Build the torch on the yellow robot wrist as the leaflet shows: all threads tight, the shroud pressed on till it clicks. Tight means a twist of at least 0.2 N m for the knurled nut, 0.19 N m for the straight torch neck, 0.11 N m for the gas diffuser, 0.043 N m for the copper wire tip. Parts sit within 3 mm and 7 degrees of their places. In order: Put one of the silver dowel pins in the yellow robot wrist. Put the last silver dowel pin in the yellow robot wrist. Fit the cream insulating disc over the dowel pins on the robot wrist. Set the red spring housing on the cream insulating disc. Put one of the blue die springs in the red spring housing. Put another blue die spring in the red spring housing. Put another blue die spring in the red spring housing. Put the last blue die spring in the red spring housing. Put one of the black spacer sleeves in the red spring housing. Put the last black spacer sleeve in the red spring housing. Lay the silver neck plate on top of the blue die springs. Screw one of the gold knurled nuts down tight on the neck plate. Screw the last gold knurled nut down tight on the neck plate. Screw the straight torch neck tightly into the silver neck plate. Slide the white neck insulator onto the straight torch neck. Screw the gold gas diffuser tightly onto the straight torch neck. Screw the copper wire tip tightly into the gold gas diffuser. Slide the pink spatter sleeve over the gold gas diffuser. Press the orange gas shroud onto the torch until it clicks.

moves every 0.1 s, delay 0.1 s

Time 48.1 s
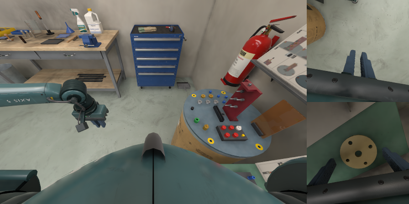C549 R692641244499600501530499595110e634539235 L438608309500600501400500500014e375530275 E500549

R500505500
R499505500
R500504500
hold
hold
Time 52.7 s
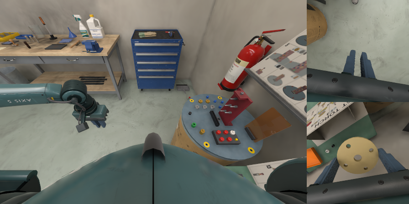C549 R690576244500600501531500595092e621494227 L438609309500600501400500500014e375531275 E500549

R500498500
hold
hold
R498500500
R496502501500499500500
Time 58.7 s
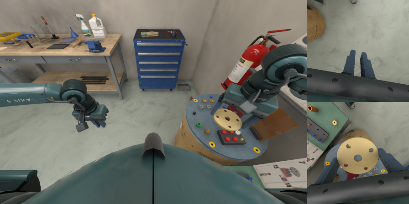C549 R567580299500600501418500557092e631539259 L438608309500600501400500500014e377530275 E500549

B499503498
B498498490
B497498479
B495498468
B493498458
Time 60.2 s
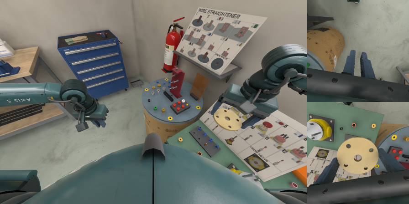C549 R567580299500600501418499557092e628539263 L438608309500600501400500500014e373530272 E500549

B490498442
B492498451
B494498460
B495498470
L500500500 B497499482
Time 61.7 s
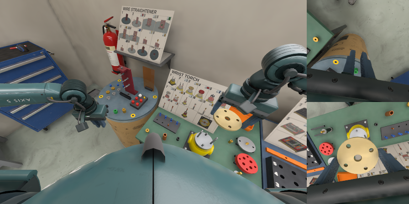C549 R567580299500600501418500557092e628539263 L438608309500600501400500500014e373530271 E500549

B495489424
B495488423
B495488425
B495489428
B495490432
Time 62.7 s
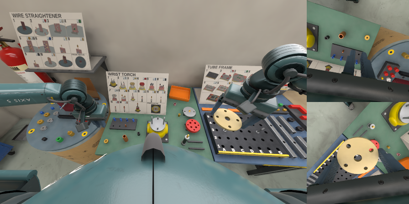C549 R567580299500600501418499557092e628539261 L438608309499600501400499500014e374530273 E500549

B499497486
hold
hold
hold
hold
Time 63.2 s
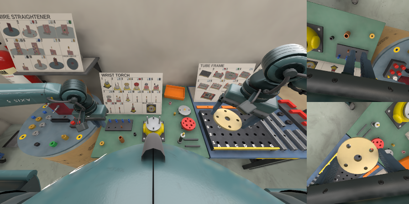C549 R567580299500600501418500557092e630539259 L438608309500600501400500500014e375530275 E500549

hold
R481509508500498500500
R461519515500496500500
R454522518500496500500
R454521518500496500500
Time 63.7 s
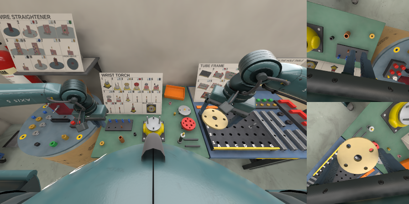C549 R556585303500600500416500554092e625543269 L438608309500600501400500500014e375530275 E500549

R455521517500495500500
R455522518501495501500
R455522518501496501500
R455522518500496500500
R455521518500495500500
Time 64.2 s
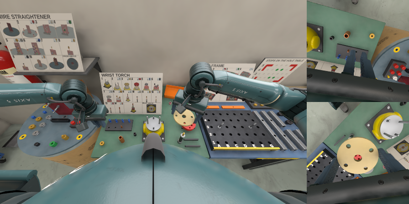C549 R531598313500600500412500547092e605553292 L438608309500600501400500500014e375530275 E500549

R455521518501495501500
R455521518501496501500
R455521517501496501500
R460519516500496501500
R468515513500497501500
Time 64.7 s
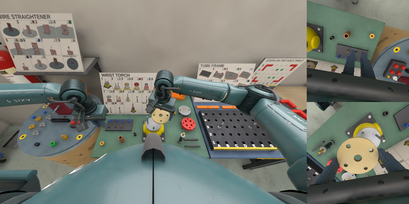C549 R507610323500600500408500539092e582559304 L438608309500600501400500500014e375530275 E500549

R483509507501498500500
R495502503
hold
hold
R500503501499500501500
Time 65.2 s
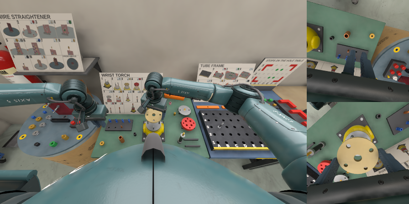C549 R500613326500600501407500537092e573561306 L438608309500600501400500500014e375530275 E500549

R500506501
R501506500500500501500
R501504500
R500504500
R500505500
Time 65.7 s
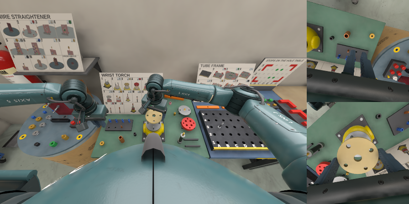C549 R500615326499600500407499537092e574562305 L438608309500600501400500500014e375530275 E500549

R499506499
R500510499
R500513499
R500516499
R500508501
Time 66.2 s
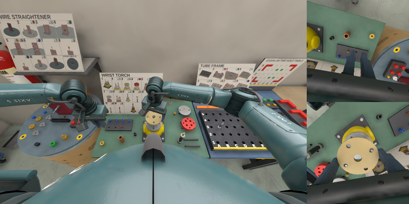C549 R500619326499600500407499536092e573563305 L438608309500600501400500500014e375530275 E500549

hold
R500505501
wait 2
R499501502498500501500
R498497502496500501500
R498496502
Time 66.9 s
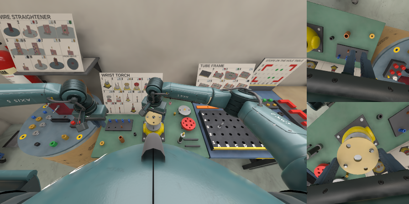C549 R500619326498600499407499537092e573564305 L438608309500600501400500500014e375530275 E500549

hold
hold
hold
R502499500
R504499498
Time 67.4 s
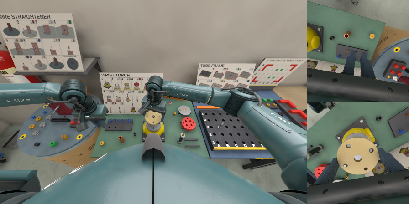C549 R500618326498600496407499536092e572563305 L438608309500600501400500500014e375530275 E500549

R504499497
R503500498
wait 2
R501500500
R500500501
hold
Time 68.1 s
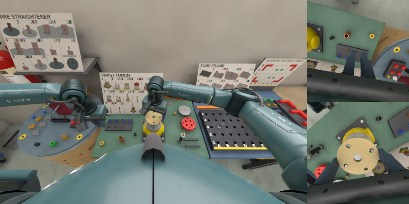C549 R500618325497600497407499536092e574564305 L438608309500600501400500500014e375530275 E500549

hold
hold
R500500500
hold
hold
R499500500
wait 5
R500501499
R500503499
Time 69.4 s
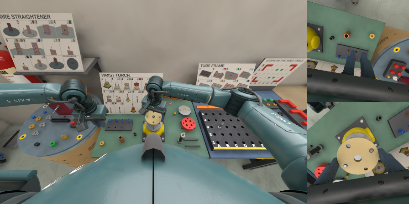C549 R500618326498600497407499536092e573563305 L438608309500600501400500500014e375530275 E500549

R500504500
R500503500
R500503500
hold
hold
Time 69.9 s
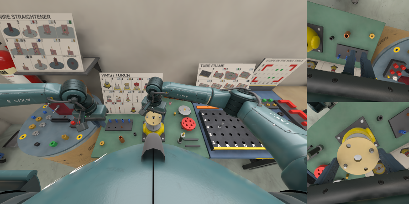C549 R500620325498600497407499536092e573564305 L438608309500600501400500500014e375530275 E500549

hold
R500503500
R500506500
R500508500
R500508500
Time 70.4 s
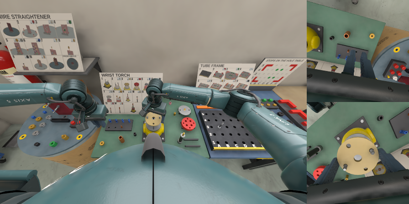C549 R500622325498600497407499536092e573565304 L438608309500600501400500500014e375530275 E500549

R500509500
R500509500
R500509500
R500509500
R500509500
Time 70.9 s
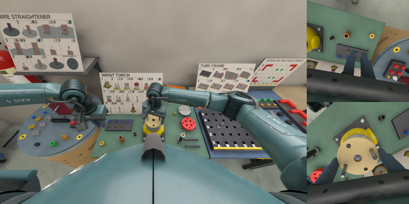C549 R500627325498600497407499536092e572567303 L438608309500600501400500500014e375530275 E500549

R500509500
R500509500
R500509500
R500509500
R500509500
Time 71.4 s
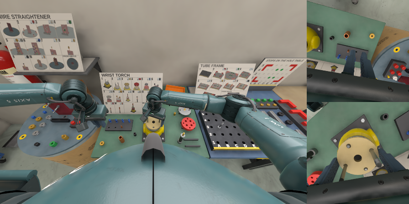C549 R500632325498600497407499536092e572569303 L438608309500600501400500500014e375530275 E500549

R500507500
R500504500
hold
hold
R500502500500500501512
hold
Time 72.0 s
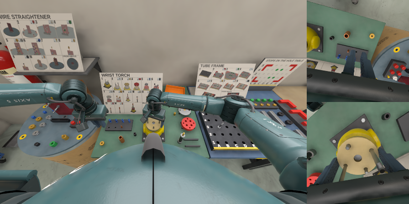C549 R500634326498600496407499536092e571570302 L438608309500600501400500500014e375530275 E500549

hold
hold
hold
hold
R500493500
R500487500
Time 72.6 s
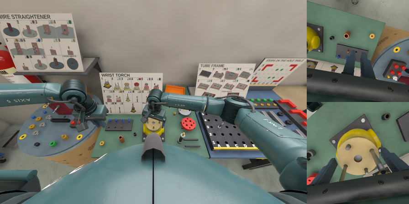C549 R500635325497600496407499536104e572570302 L438608309500600501400500500014e375530275 E500549

R500481500
R500476500
R500465500
R503458500500499499506
R519467503500496499500
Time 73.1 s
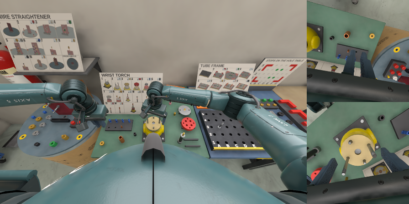C549 R500622325497600497407498536104e573565304 L438608309500600501400500500014e375530275 E500549

R536482506501494499500
R546495507501493499500
R548503508500492500500
R546514508500493500500
R542523507501493499500
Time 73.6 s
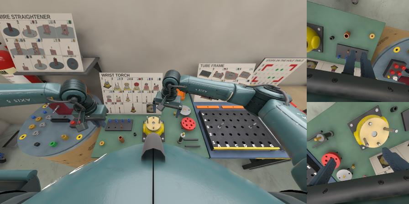C549 R519613328498600498403499526110e589558301 L438608309500600501400500500014e375530275 E500549

R541528506501493499500
R541529507501493499500
R540529507501493499500
R539529507501493499500
R540529507501494500500
